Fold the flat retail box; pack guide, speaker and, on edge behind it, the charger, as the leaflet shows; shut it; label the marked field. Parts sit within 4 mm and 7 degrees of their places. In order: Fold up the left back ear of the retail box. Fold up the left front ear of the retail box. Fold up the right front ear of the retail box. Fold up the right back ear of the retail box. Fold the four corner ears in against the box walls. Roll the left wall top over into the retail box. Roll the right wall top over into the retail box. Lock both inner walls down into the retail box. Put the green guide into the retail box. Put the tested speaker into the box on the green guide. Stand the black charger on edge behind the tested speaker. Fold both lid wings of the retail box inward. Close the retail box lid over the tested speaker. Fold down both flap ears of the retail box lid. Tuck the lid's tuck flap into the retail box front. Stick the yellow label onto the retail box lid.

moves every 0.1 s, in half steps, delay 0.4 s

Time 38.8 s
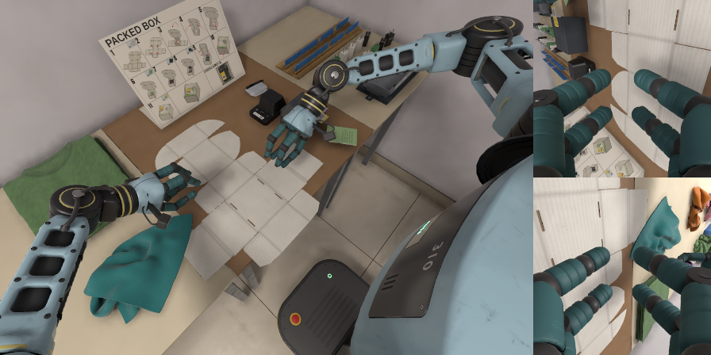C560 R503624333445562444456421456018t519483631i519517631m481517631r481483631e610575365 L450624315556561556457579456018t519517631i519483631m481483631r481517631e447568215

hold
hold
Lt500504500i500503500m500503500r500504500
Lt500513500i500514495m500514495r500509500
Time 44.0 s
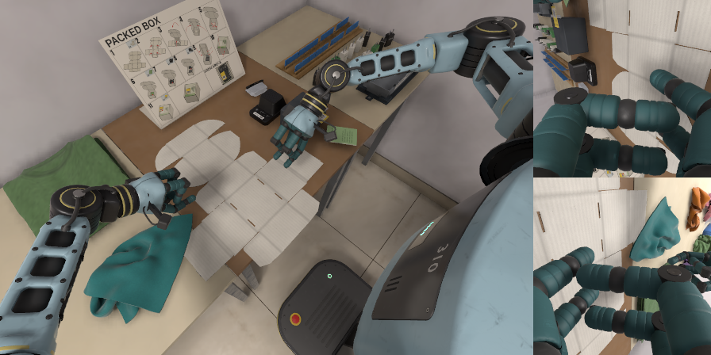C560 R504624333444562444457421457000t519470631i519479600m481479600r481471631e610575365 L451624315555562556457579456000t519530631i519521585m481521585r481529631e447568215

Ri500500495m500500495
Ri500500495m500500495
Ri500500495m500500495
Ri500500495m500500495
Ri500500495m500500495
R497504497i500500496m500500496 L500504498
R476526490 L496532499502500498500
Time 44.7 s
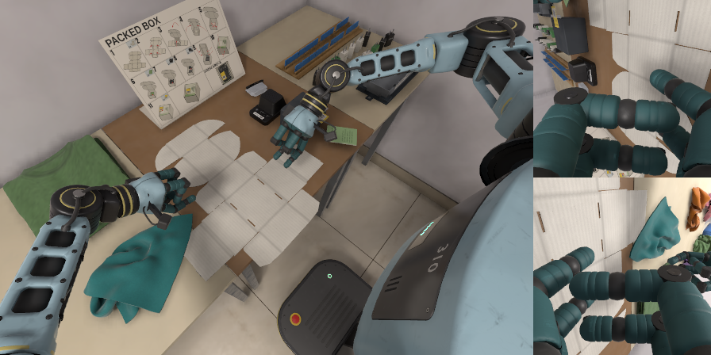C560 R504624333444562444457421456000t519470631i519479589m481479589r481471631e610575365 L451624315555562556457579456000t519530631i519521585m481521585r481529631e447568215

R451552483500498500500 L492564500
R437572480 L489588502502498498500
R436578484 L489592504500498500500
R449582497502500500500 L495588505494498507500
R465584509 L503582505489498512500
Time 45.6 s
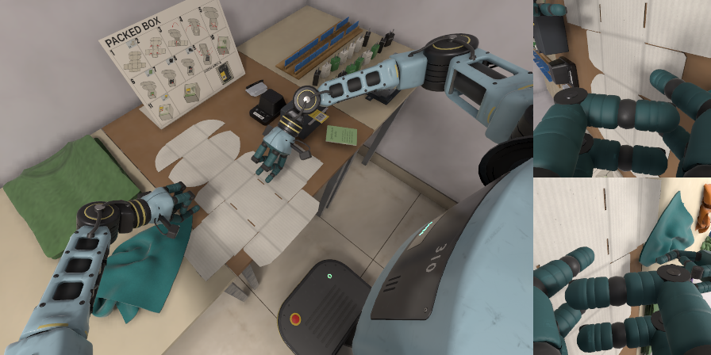C560 R490642331446561443457421456000t519470631i519479585m481479585r481471631e594585364 L449645316554563555456577455000t519530631i519521585m481521585r481529631e448578222

R500530502 L506516501502498498500
R502520498 L506506501510500494500
R502514498 L507502504513500489500r500502500
Rt500495501r500495501 L507502506513500487500t500503500r500503500
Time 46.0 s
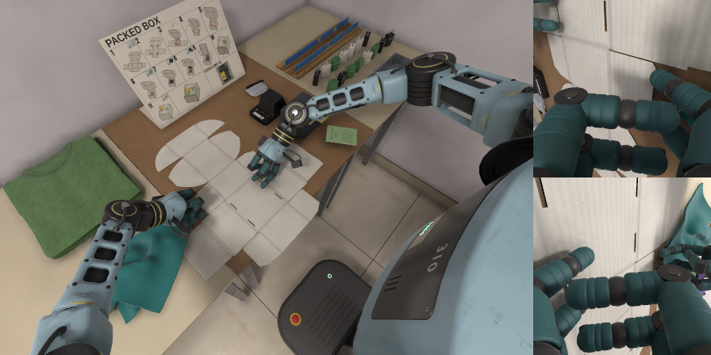C560 R487654334445561443457421456000t519470631i519479585m481479585r481471631e589591362 L450655318549571550450570449000t519530631i519521585m481521585r481529631e449580227

Rt500490502r500491502 L505502505514500485500t500504501r500505500
Rt500486502r500488502 L507500506515500487500t500506501r500506501
Rt500482502r500485501 L507496506515500487500r500506501
Rt500479501r500485501 L507488506513500487500t500505501
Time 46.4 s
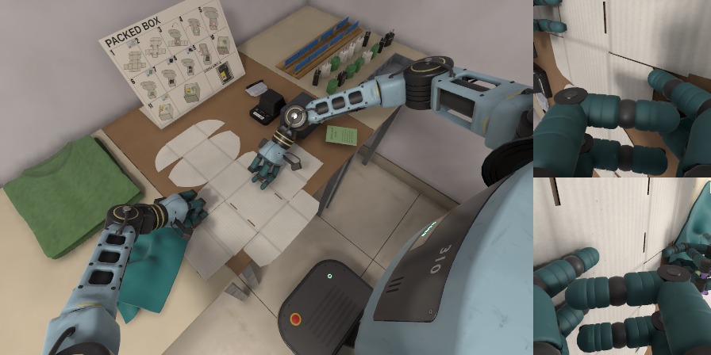C560 R488656334445562444457421456000t519475630i519479585m481479585r481475630e588593361 L451656318552566554454575453000t519528631i519521585m481521585r481528631e450584227

L507482506513500487500t500502501r500503501
L507474506514500485500t500498501r500498501
R502516498 L508466508513500487500t500491500r500492500
L512462511513500489500t500484498r500487499
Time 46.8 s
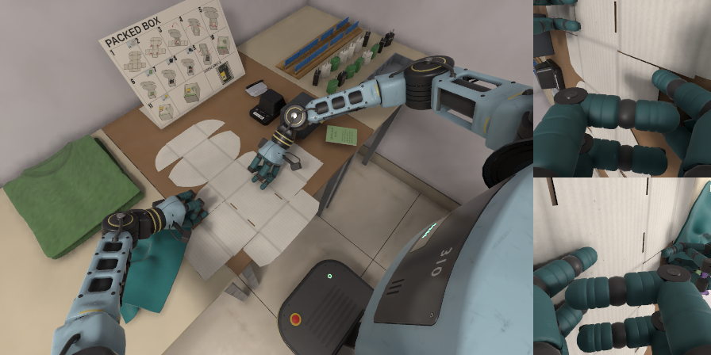C560 R487656334445562444457422455000t519471631i519479585m481479585r481471631e588592361 L451655318557558559460582459000t519533631i519521585m481521585r481533631e451587226

L517462516510500490500
Rt500499500r500500501 L519472517t500497499
L507498504500500498500t501504500
Rr500498501 L492522488495500505500t501512501
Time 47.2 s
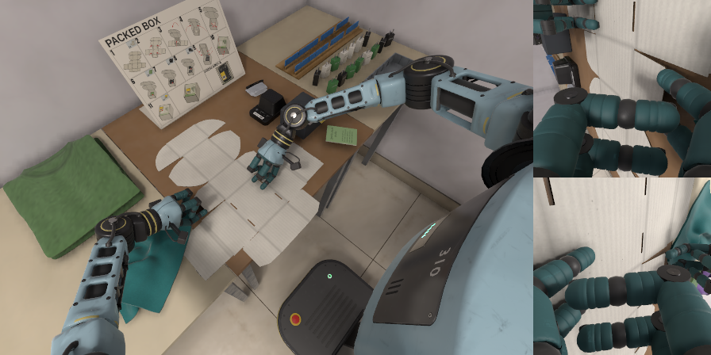C560 R487655334445562444456422456000t519470631i519479585m481479585r481470631e588592361 L451650318560550562465587464000t518532632i519521585m481521585r481532632e451587224

Rt500492502r500492502 L491534486484502515500t501517501
Rt500487502r500486501 L496534491477500521500t501517501
Rt499482503 L498526498472500526500t500504501
L498524498473500527500t499493500
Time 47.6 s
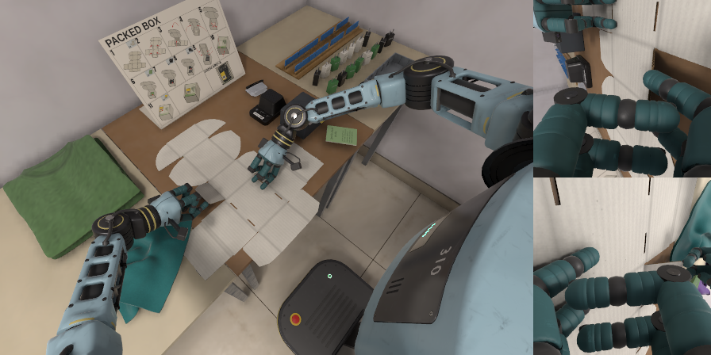C560 R488656334445562444456422456000t519475630i519479585m481479585r481475630e588593361 L452647319561548563466588465000t519526630i519521585m481521585r481523631e450587224

L500520500482500518500t499487499
Rt500495500r500495501 L502516502494500507500t499483498
Rt501493500r500494501 L505508507505500495500t499486498
Rt501491500r500492502 L505502507513500487500t500497500
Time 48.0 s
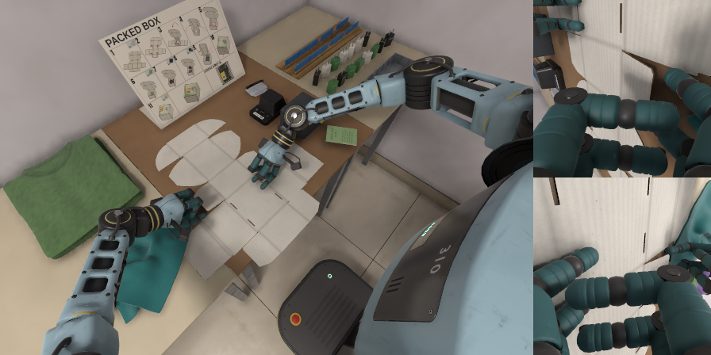C560 R488656334445562444457422456000t518473631i519479585m481479585r481473631e588593361 L451654318553566554454575453000t519538632i519521584m481521584r481524631e450583226

Rt501486500r500489501 L507498506518500484500t500506501
Rt500483501r500486502 L507498506518500484500t501508501
Rt500480501r500485501 L508492508513500487500
L512486511508500492500t500502500
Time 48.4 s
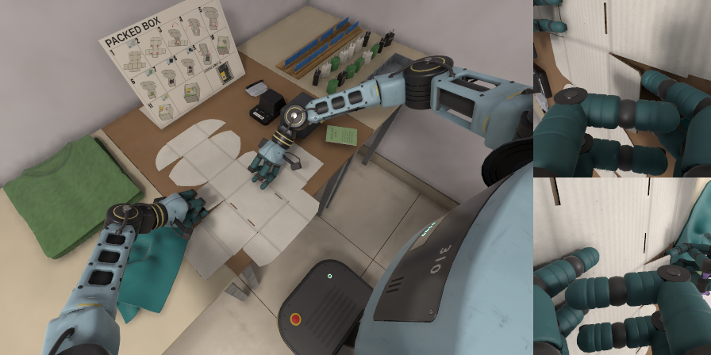C560 R488656334445562444457422456000t519474630i519479585m481479585r481474630e588593361 L451656318552566554454575453000t518522630i519521584m481521584r481524631e450584227

L513478513505500495500
Rt499499502r500498501 L515476514505500497500
Rt499498503r500497502 L510480510
Rt499496504r500495502
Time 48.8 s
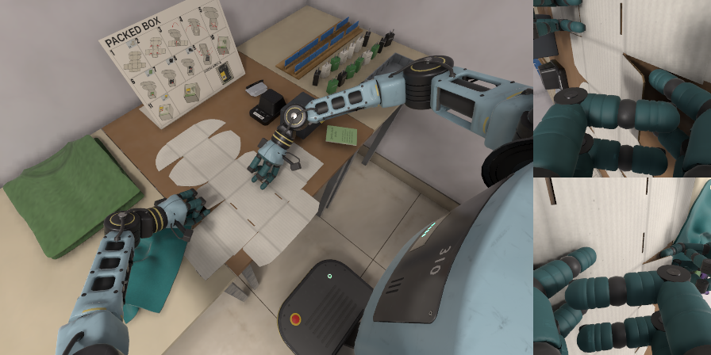C560 R487656334445562444457422456000t519471630i519479585m481479585r481472630e588592361 L453654320558557559460582460000t519530631i519521584m481521584r481524631e451588227

Rt499490504r500491502 L502496502
Rt499484502r500486501
Rt499479500r500485501
hold
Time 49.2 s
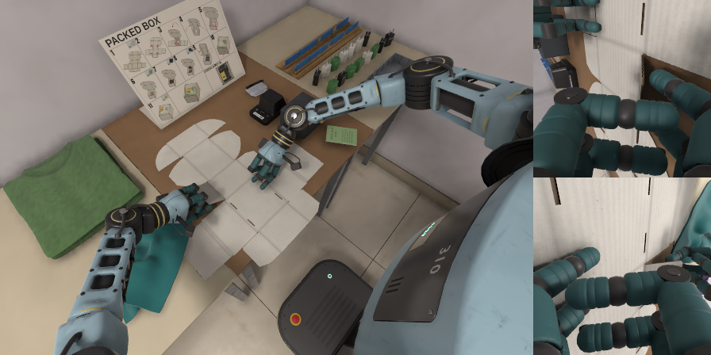C560 R488656334445562444457422456000t519476631i519479585m481479585r481475630e588593361 L454651322558555560461584461000t518530631i519521584m481521584r481524631e451587226

hold
Rt501496498r500497500
Rt501494498r500496501 L500502502
Rt501491498r500494501
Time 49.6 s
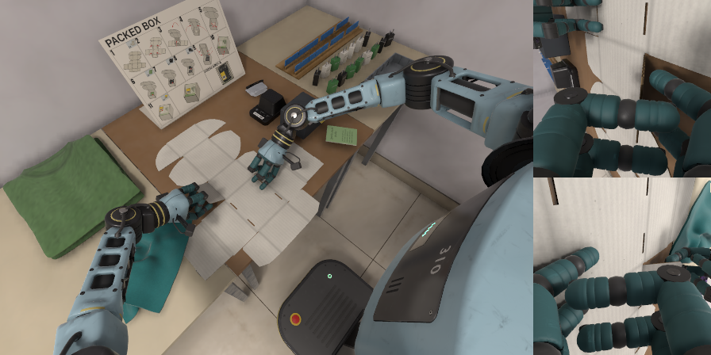C560 R487656334445562444457421456000t518473632i519479585m481479585r481472631e588593361 L454651322558555560461584461000t518530631i519521584m481521584r481525631e451587226

Rt501486500r500490502
Rt501482502r500487502
Rr500485501
hold
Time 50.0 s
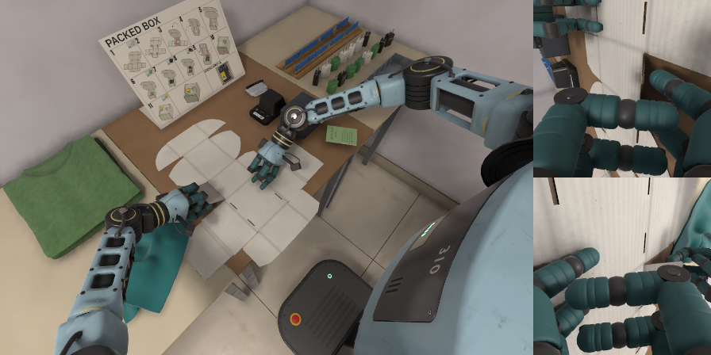C560 R487656334445562444457421456000t519474629i519479585m481479585r481475630e588593361 L454651322558555560462584461000t518530631i519521584m481521584r481525631e451587227

Rt499498503r500496501 L505494505
Rt498497504r500495501 L513482513
Rt498497504r500493502 L521470523
Rt498492504r500489502 L530468529
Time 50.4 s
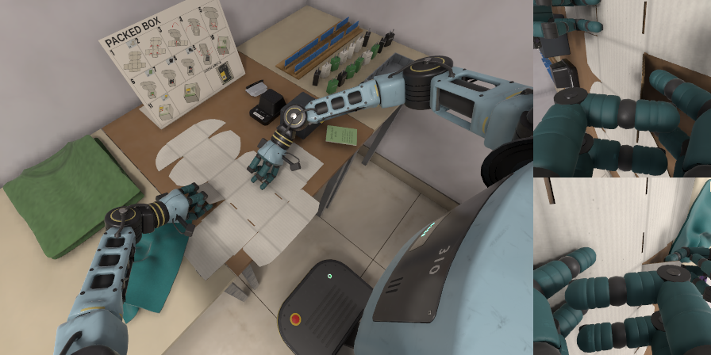C560 R487656334445562444457421456000t519471629i519479585m481479585r481472630e588593361 L454651322558554560462584461000t518530631i519521584m481521584r481525631e451587226

Rt499485503r500486502 L535474535e500482520
Rt500479500r500485501 L540484540
L540496542
L540512542
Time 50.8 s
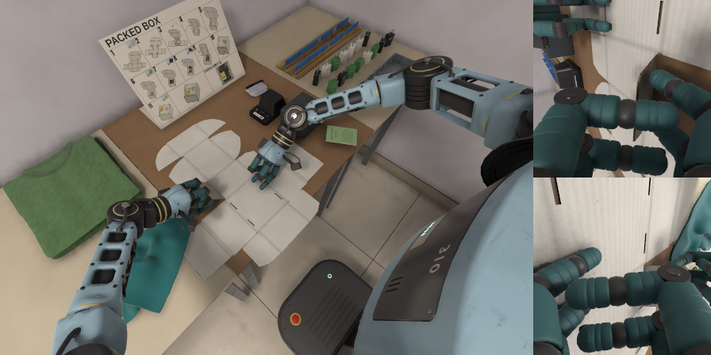C560 R488656334445562444457422456000t518476632i519479585m481479585r481475630e588593361 L457647325558555560461584461000t518530631i519521584m481521584r481525631e450585227

Rt501496499r500498501 L537526537
Rt502494498r500497501 L528536529
Rt503492498r500495502 L520538521500498500500
Rt503486500r500491502 L512536511
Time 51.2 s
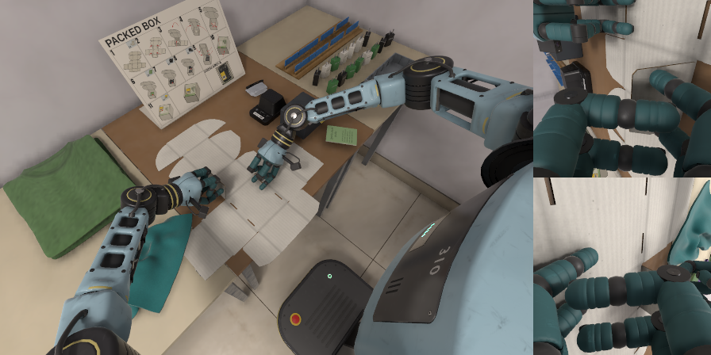C560 R487656334445562444457421456000t518473632i519479585m481479585r481471630e588593361 L464646332559555560461584461000t518530631i519521584m481521584r481525631e451584233

Rt502481502r500487502 L507530504t501501501
Rt500481503r500485502 L504522501
L502514500
Lt500504501
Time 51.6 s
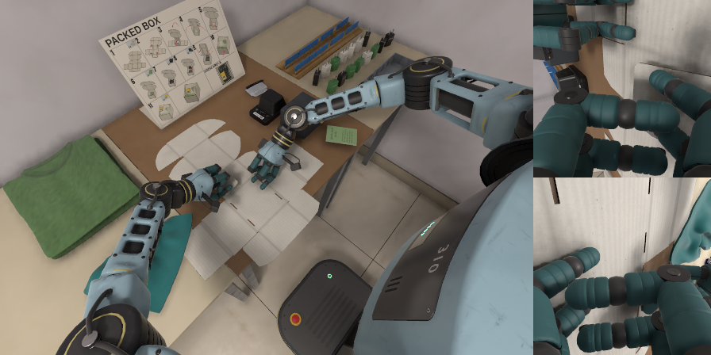C560 R487656334445562444457421456000t520474628i519479585m481479585r481475630e588593361 L468652337558554560462584461000t518529631i519521584m481521584r481524631e454588237

Rt498498503r500496500 Lt499508501
Rt496498503r500495500 Lt499512501
Rt495496503r500493499 Lt499515501
Rt496490502r500489500 Lt499518500
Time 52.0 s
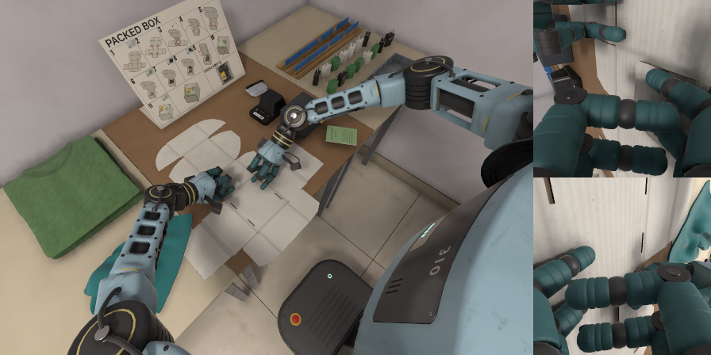C560 R487656334445562444457421456000t520471630i519479585m481479585r481472631e588593361 L468654337558554560462584461000t519526631i519521584m481521584r481524631e455589238

Rt498484501r500486501 Lt499520500
Rt502480500r500486501 Lt500521500
Lt500521501
Lt501521501
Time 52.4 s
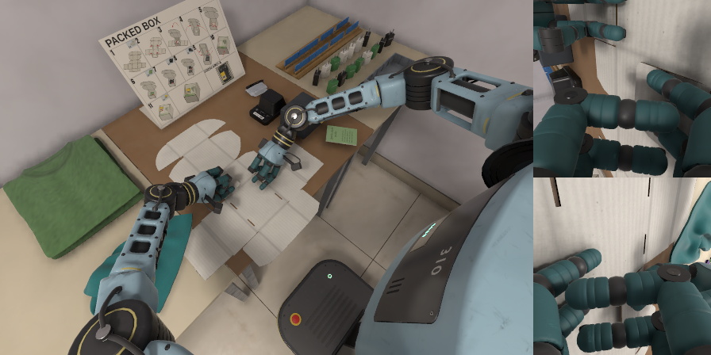C560 R488656334445562444457422456000t516476632i519479585m481479585r481474630e588593361 L469654337558555560462584461000t518528631i519521584m481521584r481524631e455589238

Lt501519501
Lt501518501
Lt501517502
Lt501516502
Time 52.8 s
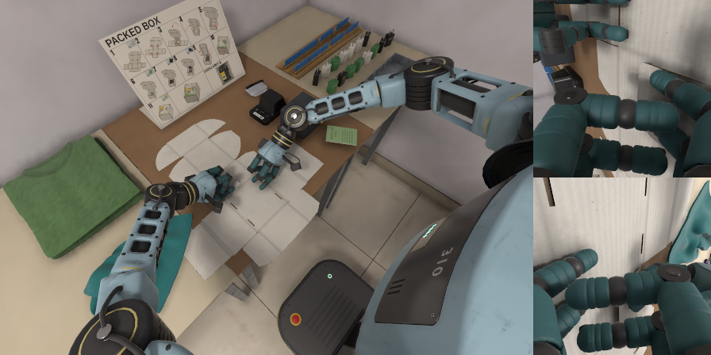C560 R487656333445562444457421456000t517472631i519479585m481479585r481471630e588593361 L469654337558554560462584461000t519530631i519521584m481521584r481524631e455589239

hold
Lt500517501
Lt499518501
Lt499519500
L502498500t499520499
L500472500500500502500
L497442495497500503500t499519498
Rt502497500r500499502 L490418490497500505500t500510499
